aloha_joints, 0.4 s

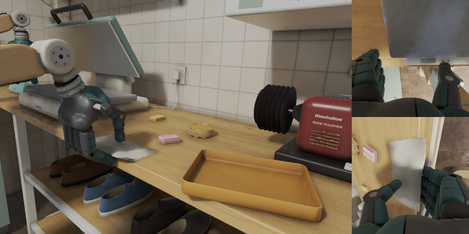R joints -13 22 113 -160 69 5, 430 -357 876, 49 0 -87, -87 0 -49, 47, tips 0 -39 181, 43 34 184, 14 34 184, -14 34 184, -43 34 184. L joints 22 37 91 38 -112 98, 500 420 995, 0 0 -100, 0 -100 0, 156, tips 0 97 180, 43 -93 183, 14 -93 183, -14 -93 183, -43 -93 183. Torso joints 668. Camera 68 -901 1115, 74 63 -24, 65 -76 3
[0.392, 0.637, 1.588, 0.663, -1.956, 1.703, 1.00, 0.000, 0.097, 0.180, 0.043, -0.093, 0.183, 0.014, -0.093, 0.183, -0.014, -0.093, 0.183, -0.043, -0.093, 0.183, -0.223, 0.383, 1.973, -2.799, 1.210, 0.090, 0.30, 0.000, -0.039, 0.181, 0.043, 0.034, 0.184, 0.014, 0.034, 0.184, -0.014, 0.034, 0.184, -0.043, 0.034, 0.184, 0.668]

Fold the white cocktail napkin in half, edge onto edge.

[0.393, 0.637, 1.588, 0.663, -1.956, 1.703, 1.00, 0.000, 0.097, 0.180, 0.043, -0.093, 0.183, 0.014, -0.093, 0.183, -0.014, -0.093, 0.183, -0.043, -0.093, 0.183, -0.211, 0.390, 1.984, -2.795, 1.261, 0.098, 0.20, 0.000, -0.030, 0.181, 0.043, 0.026, 0.184, 0.014, 0.026, 0.184, -0.014, 0.026, 0.184, -0.043, 0.026, 0.184, 0.668]
